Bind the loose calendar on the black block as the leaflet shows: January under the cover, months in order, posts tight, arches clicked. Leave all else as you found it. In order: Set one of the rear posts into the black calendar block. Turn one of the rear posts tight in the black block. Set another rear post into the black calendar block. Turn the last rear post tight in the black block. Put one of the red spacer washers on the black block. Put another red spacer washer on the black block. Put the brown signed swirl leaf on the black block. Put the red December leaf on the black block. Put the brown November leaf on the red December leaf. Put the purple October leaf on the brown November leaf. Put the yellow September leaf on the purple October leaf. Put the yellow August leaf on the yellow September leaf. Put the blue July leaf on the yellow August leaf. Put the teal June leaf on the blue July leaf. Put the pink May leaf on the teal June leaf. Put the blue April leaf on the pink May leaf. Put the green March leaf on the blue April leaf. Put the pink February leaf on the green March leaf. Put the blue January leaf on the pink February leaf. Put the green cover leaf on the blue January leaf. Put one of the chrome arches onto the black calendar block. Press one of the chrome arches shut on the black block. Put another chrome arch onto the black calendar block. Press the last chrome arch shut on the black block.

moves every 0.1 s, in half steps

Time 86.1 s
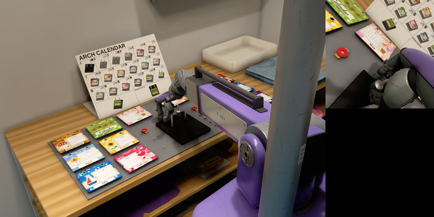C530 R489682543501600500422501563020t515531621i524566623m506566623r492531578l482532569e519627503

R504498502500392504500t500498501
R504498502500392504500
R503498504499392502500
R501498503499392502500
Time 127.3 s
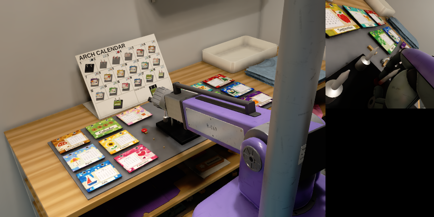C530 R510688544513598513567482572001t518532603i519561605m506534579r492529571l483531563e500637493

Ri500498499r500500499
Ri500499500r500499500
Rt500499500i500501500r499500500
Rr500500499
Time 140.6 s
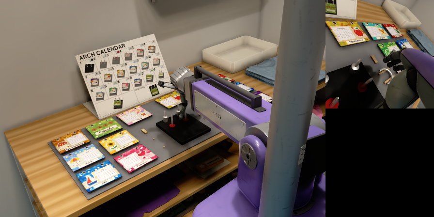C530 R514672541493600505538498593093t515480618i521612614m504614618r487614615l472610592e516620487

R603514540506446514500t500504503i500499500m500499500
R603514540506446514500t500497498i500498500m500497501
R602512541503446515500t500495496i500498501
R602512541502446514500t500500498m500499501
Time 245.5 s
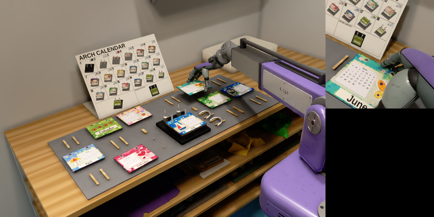C530 R526674594469593481438496578093t514490621i521602619m504610621r488610617l472598600e568627562

R480470393
R479474395499496502500
R478478392
R478480392499496502500t500504500m500493501r500497501
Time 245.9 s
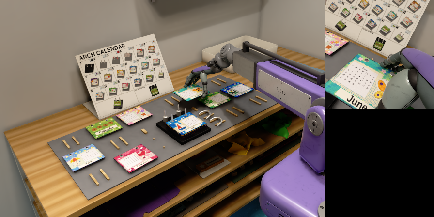C530 R521669572469593480436495577093t514490621i521602619m504610621r488610617l472598600e565622541

R478482392
R478486392500496500500
R478492392500496500500t499504501r500499500
R480498393499496502500
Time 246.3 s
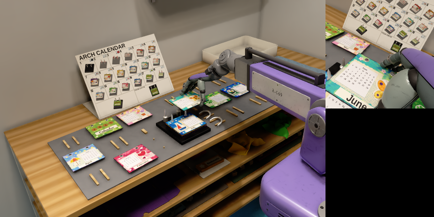C530 R517667549469593480435495576093t516490621i521602619m504609621r488609617l472598600e562620520

R481506401497496501500
R482512412497496501500t498504501m501493502r501500500
R489514438
R494512463
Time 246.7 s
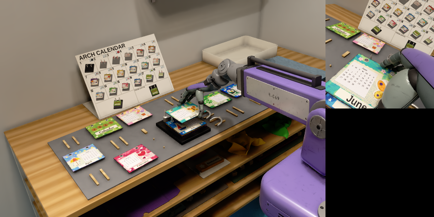C530 R514669533469593479433495574093t515490622i521602619m504609622r489610617l472598600e561621503

R497506483
Rt499503500r499500500
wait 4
R502500501
hold
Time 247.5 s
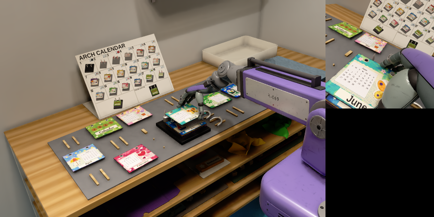C530 R513670532469593478433495574093t515490621i521602619m504609622r488610617l472598600e560622502

R502500501
hold
hold
R503502499
R503508499500502500500
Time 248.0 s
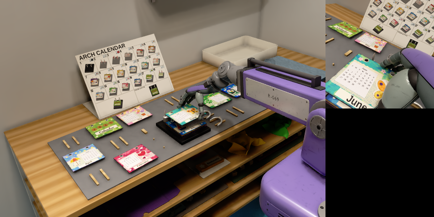C530 R514671532469593478433495574093t515490621i521602619m504609622r488610617l472598600e560622502

R500512500
R500516500
R500522500
R503528499
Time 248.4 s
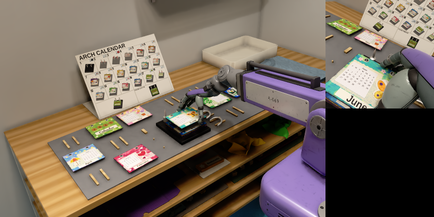C530 R513675532469593478434495575093t515490621i521602619m504609622r488610617l472598600e560626502

R503530499
R502528501
R500516500
hold
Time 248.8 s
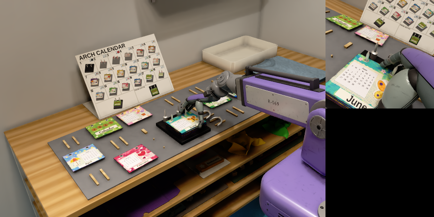C530 R513680532469593478434495575093t515490621i521602619m504609622r488610617l472598600e560630502

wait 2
Rt500501500m500496501
Rt499500500m500501500
Rt500499500i500501500r500501500
Rt500499499i500501499m500501499r500501499l500501499
Rt500499499i500502499r500502499
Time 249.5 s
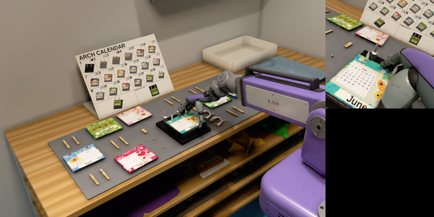C530 R513680532469593478434495575093t515488621i521602619m504611621r488611616l472599600e560630502

Rt500498499m500501499r500502498l500502499
Rt500497498i500504498m500502498r500503498l500503498
Ri500505498m500501499r500501499l500506496
Rt500498499i500504498l500506496
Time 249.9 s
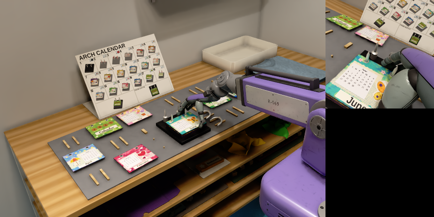C530 R513680532469593478434495575093t515485619i521607617m504612619r488613614l472604597e560630502

Ri500503499m500499500r500498501
Rt500499500r500498502
hold
R502492501
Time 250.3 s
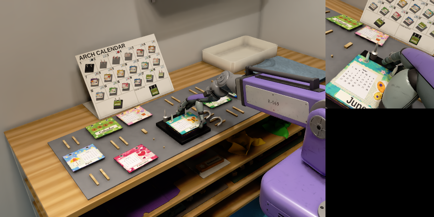C530 R513680532469593478434495575093t515484619i521609616m504611620r488612616l472606595e560630502

R502480501
R503462499
R501442498
R481438511
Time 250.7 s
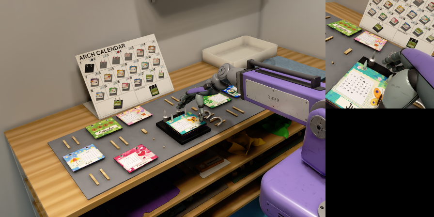C530 R513670532469593479434495575093t515484619i521609616m504611620r488611616l472606595e560624502

R449450530
R425470547
R410484553
R407494556
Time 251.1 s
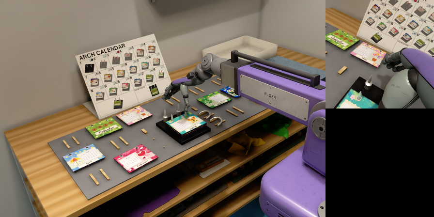C530 R497665542469593478434496575093t515484619i521609616m504611619r488611616l472607595e548618511

R407502556
R407510556501500498500
R408516557
R410524553
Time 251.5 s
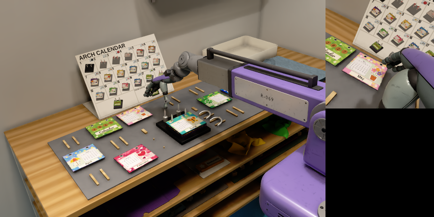C530 R477667553471593478433497575093t515484619i521609616m504611619r488611616l472607595e529620524

R413532552
R419540549
R428546544
R446544531
